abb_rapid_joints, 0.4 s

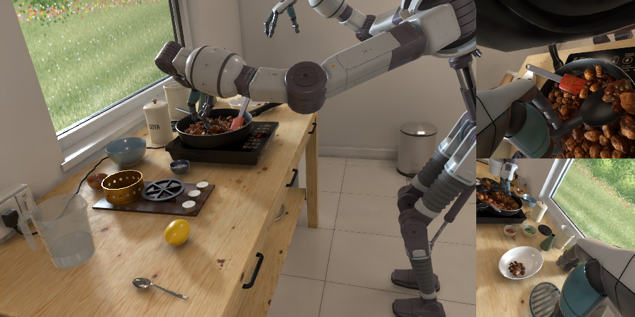R joints 73 57 -21 106 79 -92 -2, 681 -365 1215, 0 -1 -100, 82 57 -1, 119, tips 21 -14 152, 30 130 154, 6 130 155. L joints 87 34 -43 56 91 -102 -109, 853 320 1032, 27 -7 -96, 51 86 7, 13, tips 21 -38 153, 30 -71 155, 6 -72 154. Torso joints 498. Base. Camera 260 1503 1461, 33 -84 -43, -94 -32 -10
T_ROB_R: MoveAbsJ [73.1,57.5,-21.3,106.2,79.5,-91.8,-2.0], vmax, fine, tool0;
T_ROB_R: g_MoveTo 119.0;
T_ROB_R: Set_thumb [21.3,-13.7,151.9];
T_ROB_R: Set_index [29.9,129.6,153.6];
T_ROB_R: Set_middle [5.8,130.3,154.5];
T_ROB_L: MoveAbsJ [87.4,34.5,-42.8,56.1,91.1,-102.0,-108.7], vmax, fine, tool0;
T_ROB_L: g_MoveTo 13.0;
T_ROB_L: Set_thumb [20.7,-38.2,153.3];
T_ROB_L: Set_index [29.8,-70.9,154.8];
T_ROB_L: Set_middle [6.4,-72.2,154.2];
Set_torso [497.5];
Set_base [0.0,0.0,0.0];

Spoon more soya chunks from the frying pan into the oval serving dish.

T_ROB_R: MoveAbsJ [73.0,57.5,-21.2,106.3,79.5,-91.8,-2.0], vmax, fine, tool0;
T_ROB_R: Set_thumb [21.2,-13.5,151.9];
T_ROB_R: Set_index [30.0,129.5,153.6];
T_ROB_R: Set_middle [5.7,130.2,154.5];
T_ROB_L: MoveAbsJ [95.3,27.3,-47.3,43.4,87.9,-109.5,-105.1], vmax, fine, tool0;
T_ROB_L: g_MoveTo 0.0;
T_ROB_L: Set_thumb [22.6,-54.4,149.1];
T_ROB_L: Set_index [28.7,-58.4,149.9];
T_ROB_L: Set_middle [6.5,-68.6,153.0];
Set_base [0.0,-0.2,0.0];
